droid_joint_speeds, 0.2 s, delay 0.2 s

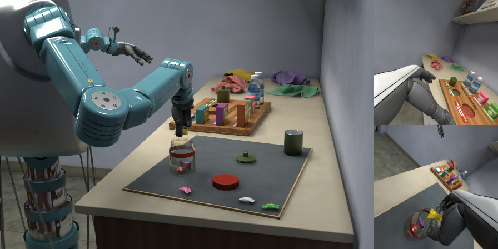R joints 25 58 -29 126 69 -66 -13, 388 -211 117, 0 0 -100, 52 85 0, 6, tips 17 31 106, 18 58 108, 7 45 63. L joints -25 45 38 138 33 -58 97, 429 430 247, 71 -41 -57, -50 -86 0, 96, tips 15 12 123, 21 -106 124, 4 -106 125. Torso joints 324. Base. Camera 54 -1308 484, 29 92 -28, 95 -31 -2

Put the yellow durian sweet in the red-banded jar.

[-0.02, -0.05, -0.04, -0.06, -0.06, 0.03, -0.03, 1.00, 0.000, 0.000, 0.000, 0.000, 0.000, 0.000, 0.000, 0.000, 0.000, 0.00, 0.00, 0.00, 0.00, 0.00, 0.00, 0.00, 0.00, 0.000, 0.000, 0.000, 0.000, 0.000, 0.000, 0.000, 0.000, 0.000, 0.000, 0.000, 0.000, 0.00]
